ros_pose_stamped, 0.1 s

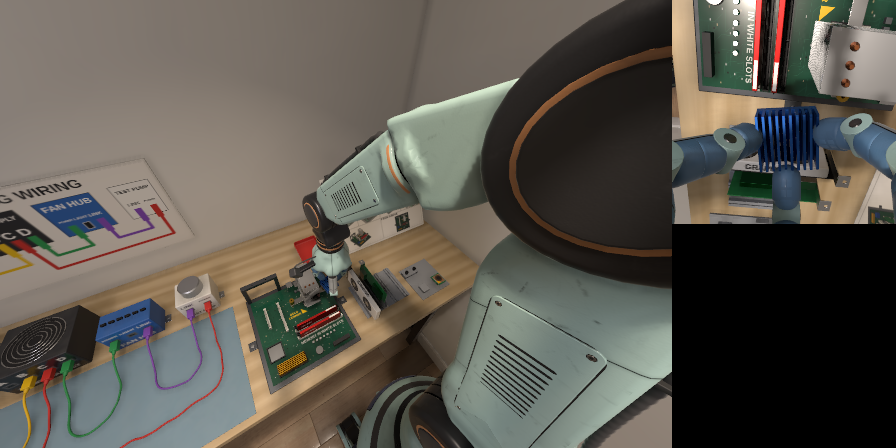R 324 33 179, -1 -1 -100, 92 -40 0, 29, tips 0 -24 145, 25 14 146, -12 9 144. Base. Camera 43 172 697, 63 -33 -70, -47 -88 0
pose: {position: {x: 0.3236, y: 0.0329, z: 0.1791}, orientation: {x: 0.836, y: 0.549, z: -0.007, w: 0.004}}
gripper: {position: 0.0291}
thumb: {thumb_x: 0.0000, thumb_y: -0.0236, thumb_z: 0.1451}
index: {index_x: 0.0252, index_y: 0.0142, index_z: 0.1458}
middle: {middle_x: -0.0122, middle_y: 0.0090, middle_z: 0.1436}
base: {forward: 0.0000, left: 0.0000, turn_left: 0.000}

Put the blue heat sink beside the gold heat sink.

pose: {position: {x: 0.3130, y: 0.0854, z: 0.1734}, orientation: {x: 0.861, y: 0.508, z: -0.003, w: 0.002}}
gripper: {position: 0.0137}
thumb: {thumb_x: 0.0010, thumb_y: -0.0053, thumb_z: 0.1362}
index: {index_x: 0.0012, index_y: -0.0098, index_z: 0.1289}
middle: {middle_x: -0.0090, middle_y: 0.0089, middle_z: 0.1424}
base: {forward: 0.0001, left: 0.0001, turn_left: 0.000}
